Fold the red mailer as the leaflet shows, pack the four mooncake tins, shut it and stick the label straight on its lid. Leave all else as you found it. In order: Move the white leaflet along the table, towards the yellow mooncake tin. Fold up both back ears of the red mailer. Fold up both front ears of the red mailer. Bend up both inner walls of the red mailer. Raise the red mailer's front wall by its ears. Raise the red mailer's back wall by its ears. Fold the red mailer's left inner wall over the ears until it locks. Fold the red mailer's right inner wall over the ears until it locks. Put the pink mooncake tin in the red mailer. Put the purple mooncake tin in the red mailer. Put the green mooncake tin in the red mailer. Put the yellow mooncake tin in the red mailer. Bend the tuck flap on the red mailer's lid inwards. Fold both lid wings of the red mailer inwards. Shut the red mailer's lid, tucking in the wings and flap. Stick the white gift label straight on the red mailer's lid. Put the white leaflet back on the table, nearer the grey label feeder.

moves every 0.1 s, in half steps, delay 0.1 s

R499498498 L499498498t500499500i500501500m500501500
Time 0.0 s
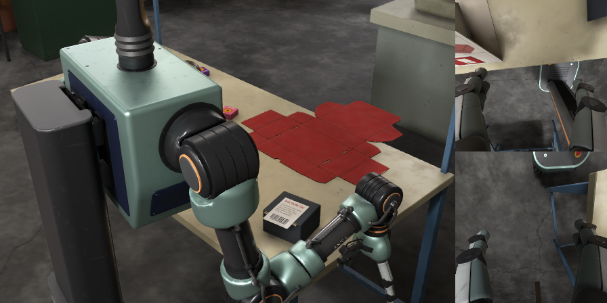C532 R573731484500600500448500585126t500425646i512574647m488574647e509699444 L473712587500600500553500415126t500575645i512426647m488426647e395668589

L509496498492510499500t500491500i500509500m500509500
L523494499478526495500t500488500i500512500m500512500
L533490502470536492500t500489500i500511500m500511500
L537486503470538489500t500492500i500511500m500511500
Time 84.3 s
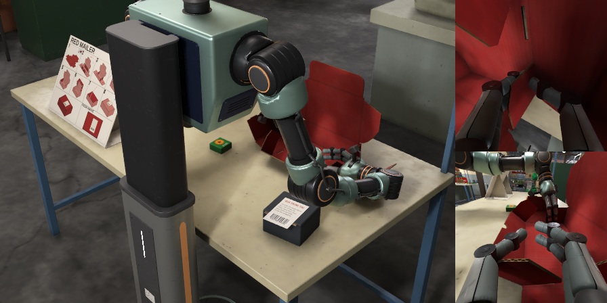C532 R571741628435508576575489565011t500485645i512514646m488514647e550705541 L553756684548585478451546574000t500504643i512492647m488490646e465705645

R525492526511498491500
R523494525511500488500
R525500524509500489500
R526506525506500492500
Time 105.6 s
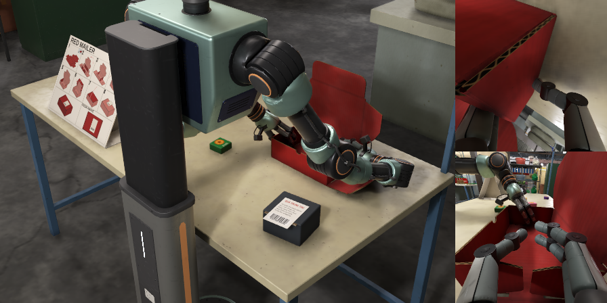C532 R581740640434507575574489566010t500486645i512513647m488513646e563696559 L549756676569572506440552561005t500509641i512490643m488485646e451708621

L492536494503498472500
L493536495
L493538498504510489500
Rt500499500
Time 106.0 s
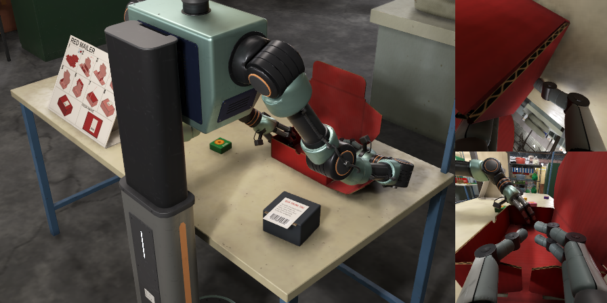C532 R581740640434507575574489566009t500486645i512513647m488512646e563697558 L549755676575565511441559555007t500512642i512490642m488484647e447708617

hold
hold
Ri500501500m500501500 L493544498
L493548498
Rt500501500
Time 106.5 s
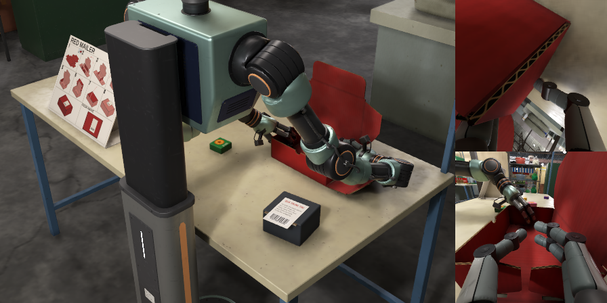C532 R581740640434507575574489566011t500485645i512513647m488512646e563697558 L549755675575565512441559555007t500512642i512491642m488484647e447707617

Rt500502499i500499499m500500501 L492550499
Rt500503499i500498499m500499500
hold
hold
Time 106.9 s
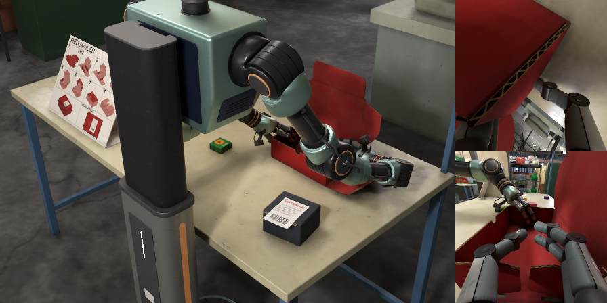C532 R581740640434507575574489566009t500486644i512512646m488512646e563697558 L549755675576564511442559556007t500512642i512491642m488484647e447708617

Rt500501500
Ri500501500m500501500 L492548499
Rt500500501 L492536499
Rt500499501i500501501m500502501 L492524499
L492512499i500513496
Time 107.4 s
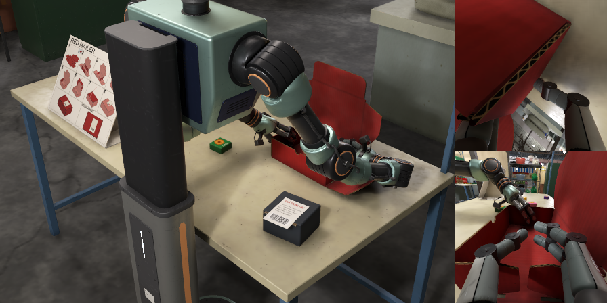C532 R581740640434507575574489566008t500487645i512513646m488511646e563697558 L549755675575565511441559555007t500512642i512491642m488483647e447708617

L492502499
L493498498
hold
hold
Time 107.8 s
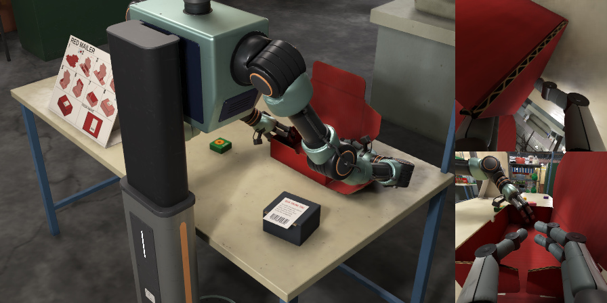C532 R582741641434507575574489566009t500486645i512513647m488512647e563697558 L549755676574566511441556558007t500512642i512492642m488484647e446708616

L498504494
L499514496
L497526497
L496536495
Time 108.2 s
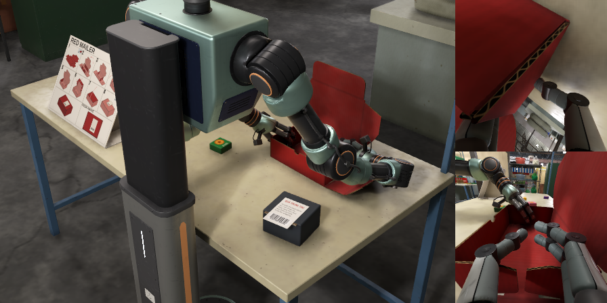C532 R581740640434507575574489566009t500486645i512513647m488512647e563697558 L549755676575565512442557558007t500512642i512492642m488484647e446707616

L496546495
Rm500501500 L496548495
hold
hold
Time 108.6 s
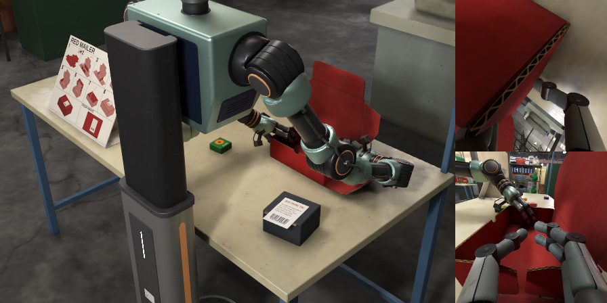C532 R581740640434507575574489566010t500486645i512513647m488513647e563696559 L549755676576564513441558557006t500511641i512491642m488483647e446707617

hold
hold
L496536495
L496528495
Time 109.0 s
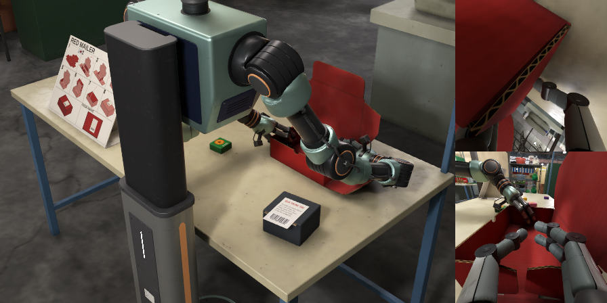C532 R581740640434507575574489566010t500486645i512513647m488513647e563697559 L549755676576564513441558556007t500511642i512491642m488483647e446707617

L496520495
L496510495
L496502495
L496496495
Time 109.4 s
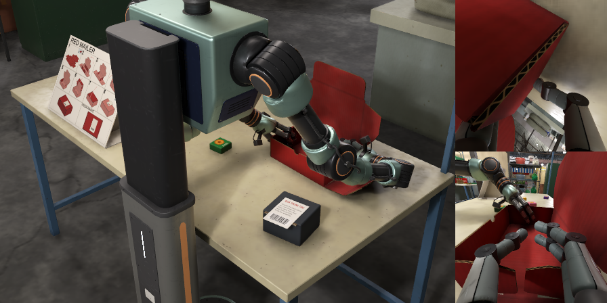C532 R582740640434507575574489566010t500486645i512513647m488513647e563697558 L549755676575565512441556558006t500511642i512492643m488483647e446708616

R497502500 L498494494
hold
hold
hold
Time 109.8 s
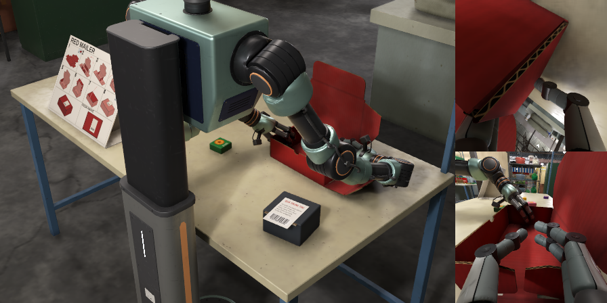C532 R581740641434507575574489566010t500486645i512513647m488513647e563697558 L548755676575565511442557559007t500512643i512493643m488484647e446708616

Lt500482492i500508497m500515494
Lt500494498i500503499m500505498
Lt500501500i500499500m500499500
Lt500501500i500498500m500498500
Lt500500499
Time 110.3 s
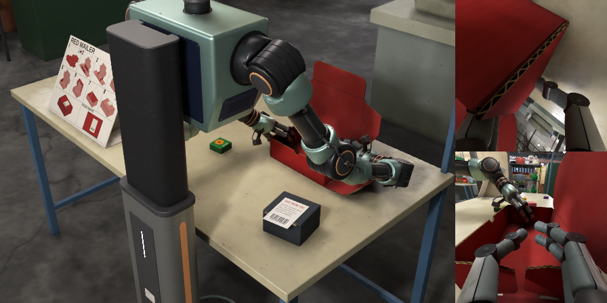C532 R581740641434507575574489566010t500486645i512513647m488513647e563697558 L548754675576564511444558559010t500515644i512492643m488483647e445707616

L499502498
Lt500498499
R497502497
Lt500497499
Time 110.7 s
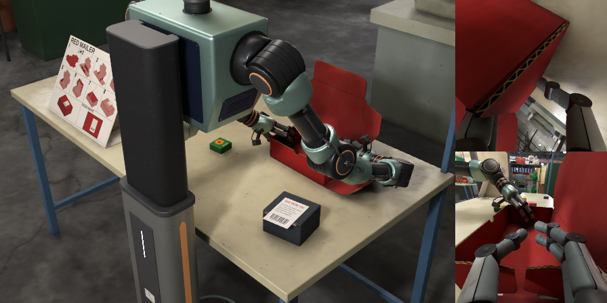C532 R581740641434507575574489566010t500486645i512513647m488513647e563697558 L549754675578562510445559559014t500517643i512489643m488482647e444708617

hold
Lt500496499
Lt500503501i500494503m500502499
Lt500500501i500496503m500505499
Lt500497500i500501501m500507498
Lt500494498i500506498
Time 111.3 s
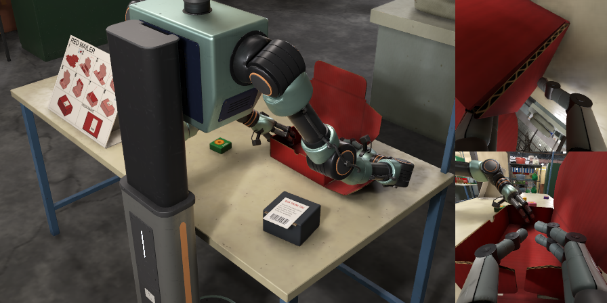C532 R581740641434507575574489567010t500486645i512513647m488514647e563697558 L549754675578562509446560559017t500518644i512485646m488483647e444708617

L499504498t500495498m500504498
L499508498t500496499i500502499m500504499
L497514500t500497499m500503499
L497520500t500497500
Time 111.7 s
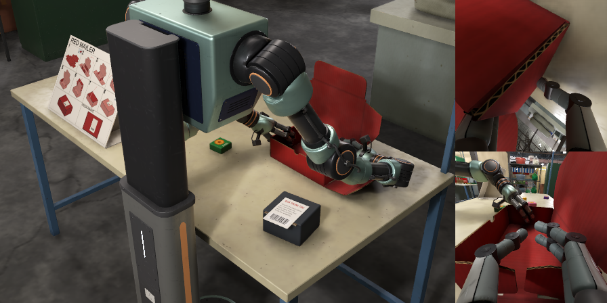C532 R581740641434507575574489567010t500486645i512513647m488514647e563697558 L549754675578562510446560559014t500517644i512488644m488484647e444708617

L497526500
L499532498t500497499i500503500m500506498
L496534498
L496534498
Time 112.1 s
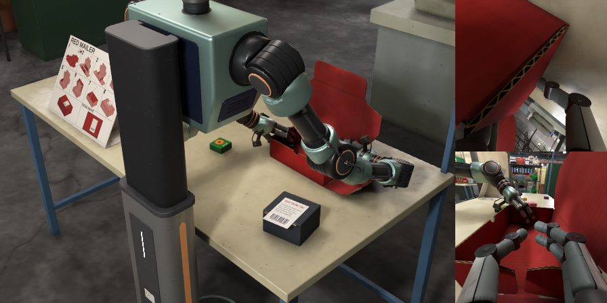C532 R581740640434507575574489567010t500486645i512513647m488514647e563697559 L549755676578562510445559559015t500516644i512483645m488484647e445708618

Lt500496499i500506499m500507498
Lt500495499i500507499
hold
Rt500499500i500501500 Lt500497499i500505499m500506498
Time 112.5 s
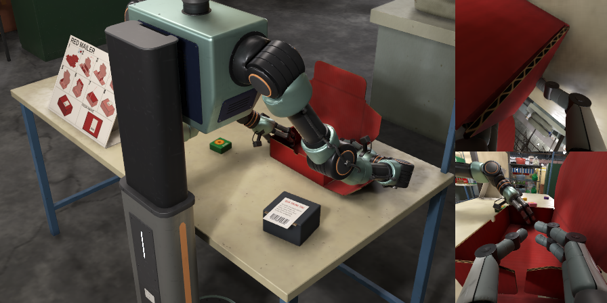C532 R581740640434507575574489567010t500486645i512513647m488514647e563697559 L549755676577563511444559558015t500516644i512483646m488484647e445708618

R500500503t500495500i500505500m500505500 L497522497t500499500i500502500m500502500
Rt500486500i500513500m500513500 L497512497t500501500i500499500m500499500
R497498503t500482500i500518500m500518500 L496502498t500502500i500498500m500498500
R496494498t500484500i500515500m500516500 L496492498502506496500t500503500i500497500m500497500
R495486497t500488500m500512500 L499484498502508499500t500504500i500497500m500496500
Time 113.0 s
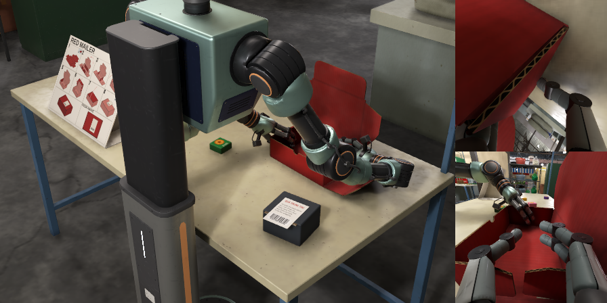C532 R581740641434507575574489567033t500474646i512524647m488524647e562697558 L549755676577563510444559558019t500517644i512480646m488482647e445708617

R494478492t500492500m500505500 L499478498501510504500t500510500i500492500m500490499
R495474491502498496500t500499500m500501500 L497476500502512509500t500509501i500494500
R498472488502496490500t500502500m500499500 L496478501503512513500
R506474482505490481500t500503500 L498480501500512516500t500503501m500498500
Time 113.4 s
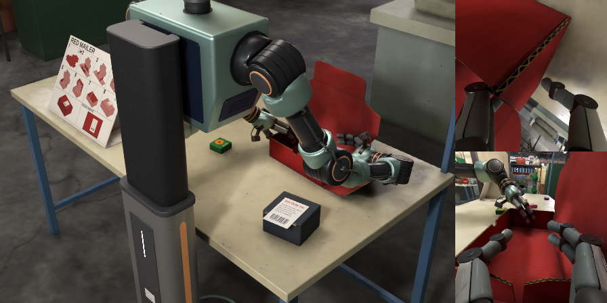C532 R581736640433508574573488567054t500463646i512533647m488534647e560699555 L548752675575566505446556563035t500526644i512474646m488474646e445708619

R514478476506484469500 L501480502497510515500
R520480471507480458500 L501480502496510514500
R521482466507476450500 L500480503496510514500
R523480465508474447500 L498480504494508515500
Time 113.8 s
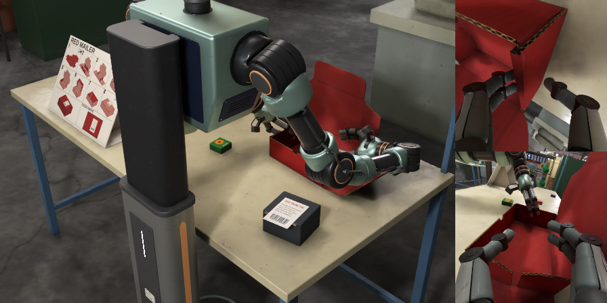C532 R583732635429521567561471573051t500465646i512533647m488534647e562699551 L548748676567574498445551567039t500529645i512473646m488472646e450708623

R523480465507476450500 L498482501493508514500
R523482465507476450500 L498482501493508514500
R522484464508474447500 L497480503494508515500
R525486464509474448500 L497480505493508516500
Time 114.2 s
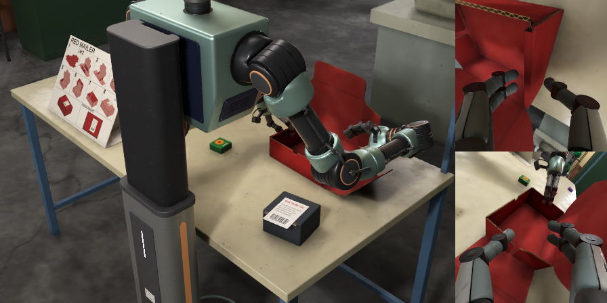C532 R589729627431546556531448580051t500465646i512533647m488534647e564698548 L548744676558581491444548568039t500529645i512473646m488472646e455708629

R526488463507476450500 L498482507493510516500
R529490460508474447500 L495484509491510518500
R529494460507474450500 L493486511490510519500
R532496460507476450500 L492486515488512520500
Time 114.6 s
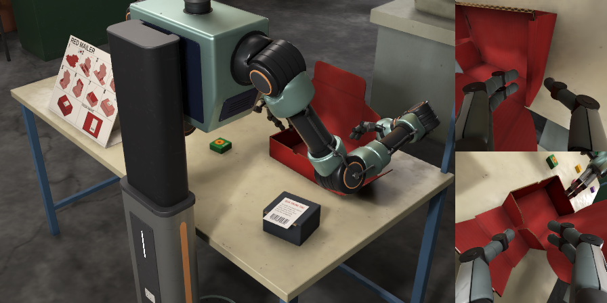C532 R595727618444568547492439579051t500465646i512533647m488534647e566698542 L547741677547587483443545569039t500529645i512473646m488472646e462707636

R535500458507476450500 L492488515488512520500
R537508456507478455500 L490490513490510519500
R537518454507482465500 L492492509492508515500
R537534451508488478500 L495496507495506509500
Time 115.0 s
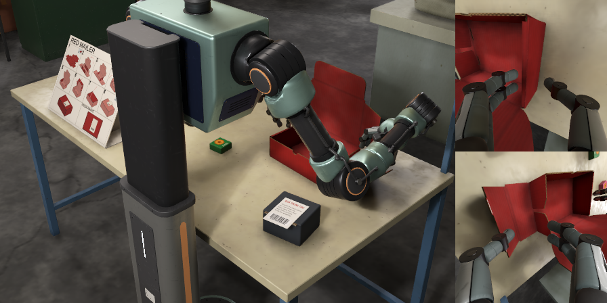C532 R603728609464583543457445571051t500465646i512533647m488534647e566697533 L545738680532591472442542570039t500529645i512473646m488472646e469704646

R539550450507494489500 L495500504498504507500
R542562447506498498500 L496504501
R539562450507500502500 L499506498
R523540468
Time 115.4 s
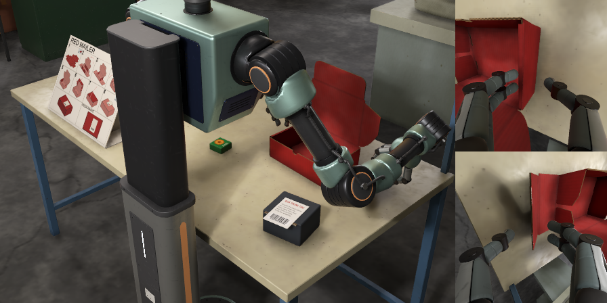C532 R612738598470584545447446565051t500465646i512533647m488534647e567695524 L545738681525592469442540571039t500529645i512473646m488472646e471702648

R505512491
R497498500500500500500
hold
hold
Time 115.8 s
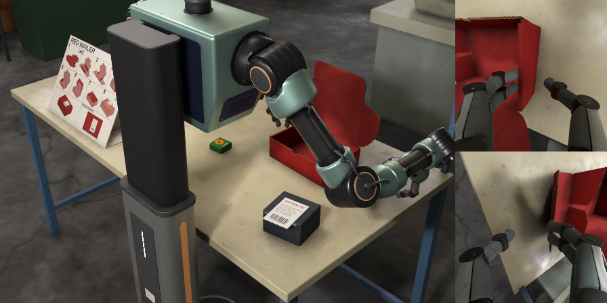C532 R616744594469583547447444564051t500465646i512533647m488534647e568694522 L545739681525592469442540571039t500529645i512473646m488472646e471702648

hold
hold
hold
hold
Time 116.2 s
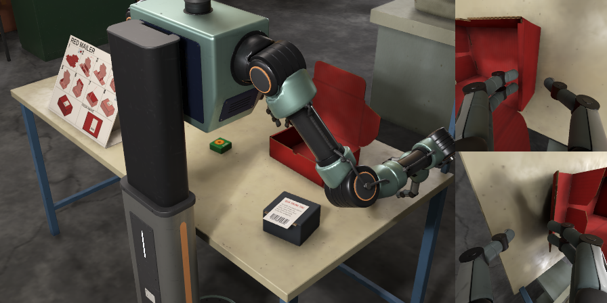C532 R616744594469583547448444564051t500465646i512533647m488534647e568694522 L545739681526592469442540571039t500529645i512473646m488472646e471702648

hold
R494514499 L499506498
R490530498501502502500 L498516501
R489536499 L498520501497502500500
R487532503503502500500 L498518501
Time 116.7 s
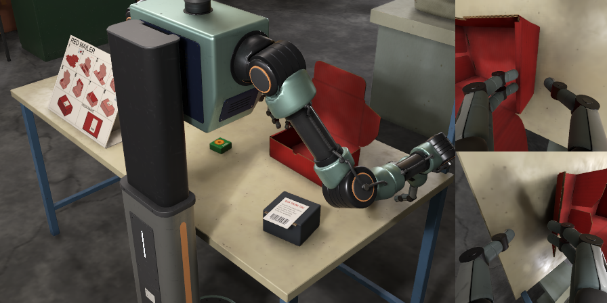C532 R615748594468582548449443564051t500465646i512533647m488534647e567695522 L545741681526591469443540571039t500529645i512472646m488472646e471702648

R479518518508502506500 L496514501i500500501
R469506534515502511500 L496514501i500500501
R466498541521500516500 Lm500501501
R466496541525500521500 Li500501501
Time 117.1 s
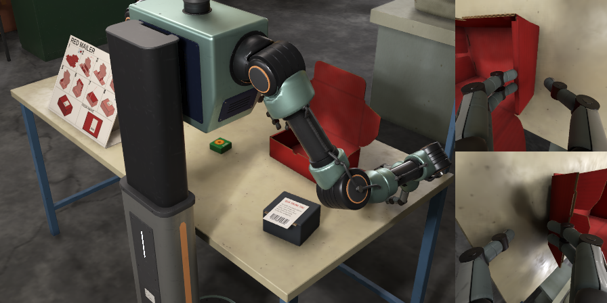C532 R609751599464576555453435559051t500465646i512533647m488534647e565697524 L545742681526591467444542571041t500529645i512471646m488471646e471702649

R468496543528500524500 Lm500502501
R466498544529500523500 Li500502501m500503501
R465496545529500523500
R463496544526500522500 L499512498503500503500i500503501
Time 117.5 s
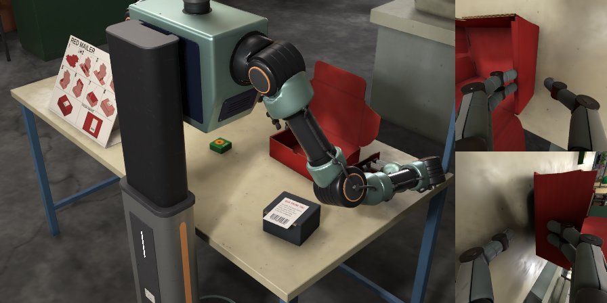C532 R602750609453556568465417544050t500465646i512532646m488533647e563698529 L545742681527590467444543571041t500529645i512471646m488470646e471702650

R465492542524500519500 Lm500503501
R470486538520500515500i500502501 Lm500503501
R471476534508500506500 Li500503501
R473468530495500497500 Lm500503500
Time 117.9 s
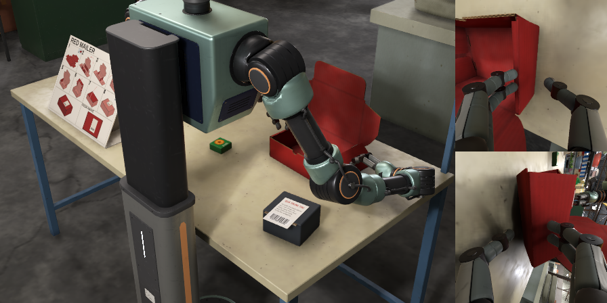C532 R596748617447537576477407529050t500465646i512533646m488533647e562700535 L545742681527591467444542571040t500529645i512471646m488471647e471702649

R473468530484500487500 Li500503501
R474474532477500482500 Lm500504500
R476480533474500478500
R476486533471500477500t500501500
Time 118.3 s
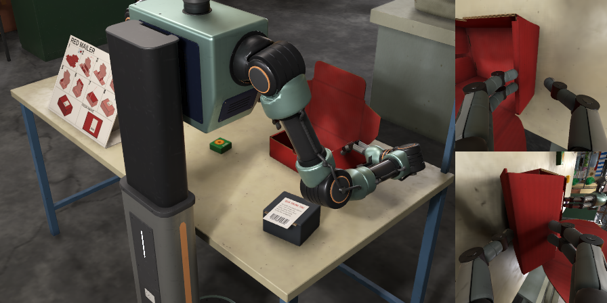C532 R590742623451551570468414540052t500465646i512535647m488533647e557702535 L545742681527590467444543571040t500529645i512472647m488472647e471702650

R476490530471500477500
R477492529470500476500t500502500i500498499
R477496529470500476500i500497499
R477498529471500477500
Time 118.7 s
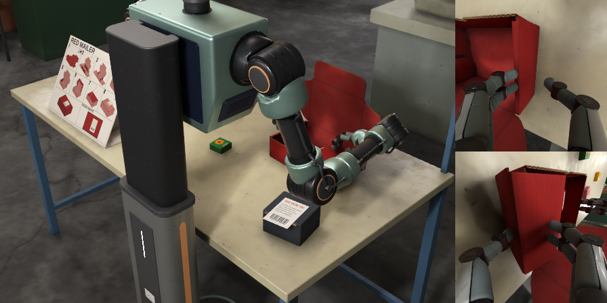C532 R586740629462573556455432558052t500465646i512535647m488533647e549705543 L545742681527590467444543571040t500529645i512472647m488472647e471702650

R487500519483500486500
R495500507i500497500
R500502500499500498500
Rt500502500 Li500504500
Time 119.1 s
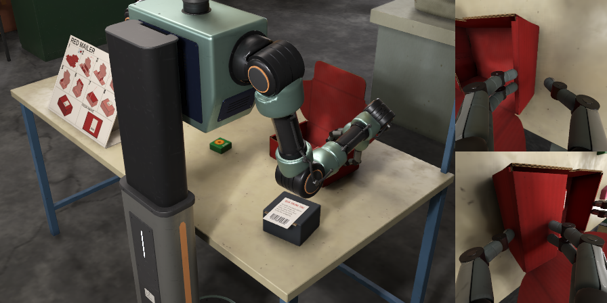C532 R583740632469582549449443564051t500465646i512534647m488533647e543706552 L545742681527590467444543571040t500529645i512471647m488471647e471702650

Ri500496500
R498502501499500498500i500494500m500495500
R497514500495502491500t500501500i500487500m500488500 Lm500505499
R496528501490504482500
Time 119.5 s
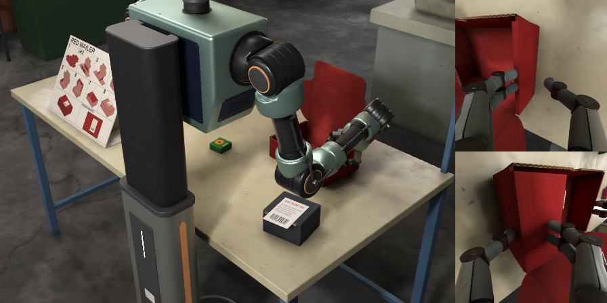C532 R584741632470583548449444565048t500466646i512533647m488531647e543706552 L545742681527590467444543571040t500529645i512472647m488472647e471702650

R496534498494508477500t500507499i500497499m500498499
R498530494500510479500i500502499m500503499 Lm500504500
R499530493506510479500t500510498i500499499m500499499
R502528493510510481500t500506499i500495499m500496499 Lm500505500
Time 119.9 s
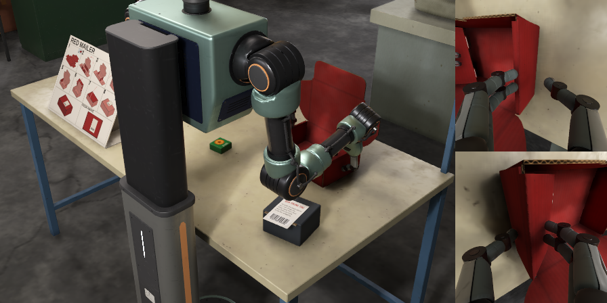C532 R583747632484587547445453569039t500471645i512528647m488526646e534707553 L545742681527590467444543571040t500529645i512472647m488472646e471702649

R502526493512510483500m500494499
R501522494510510487500t500503500i500494499m500495499
R501518494507508489500t500504499 Li500504500
R502514493504506489500t500505499i500495499m500495499
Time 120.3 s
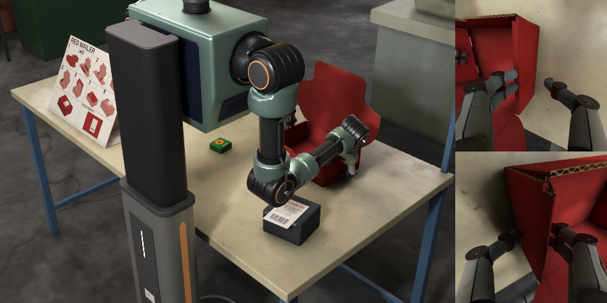C532 R584752630500584554445455570030t500477644i512524646m488524646e525708548 L545742681527590467444543571040t500529645i512472647m488471647e471702650

R505508493t500505499i500494499m500494499
R505506493500502497500t500505499m500493499
Rt500505499i500492499m500491499
Rt500505499i500491498m500489498
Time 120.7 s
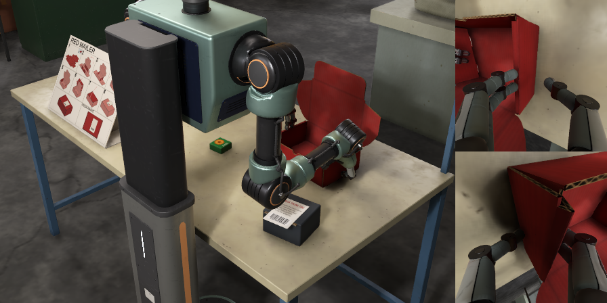C532 R584753630504583555445456571025t500482643i512524646m488524646e522708546 L545742682527590467444543571040t500529645i512472647m488472647e471702649

Rt500505498i500490498m500488497
Rt500507498i500490498m500488497
Rt500508498i500491498m500488497
Rt500508498i500491498m500488497
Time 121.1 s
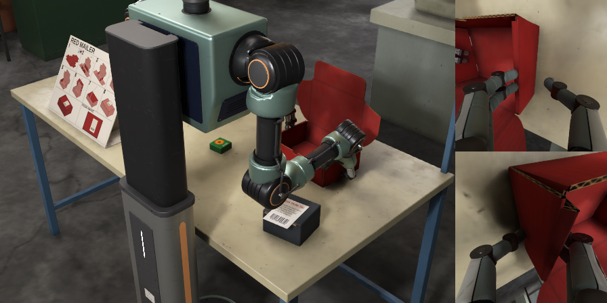C532 R584754630505583555445456571019t500484643i512519645m488521646e522708546 L545742681527590467444543571040t500529645i512472647m488472647e471702649

Rt500508497m500488497 Lm500506499
Rt500509496i500492497m500488496
Rt500511496i500491497m500486496
Rt500512495i500491497
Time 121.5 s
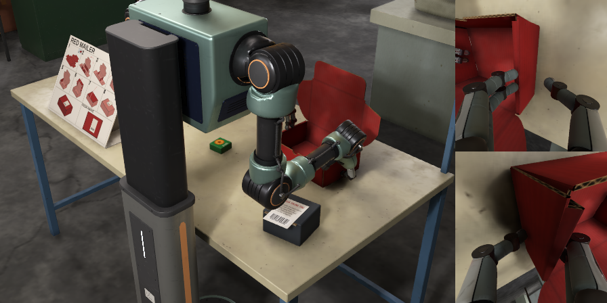C532 R585754629505583555445456571012t500487643i512515645m488517646e522708546 L545742681527590467444543571039t500529645i512472646m488472646e471702649

Rt500512495m500486495 Lm500505500
Rt500513495i500492498m500486495
Rt500514495m500486495
Rt500515494i500493498m500486495
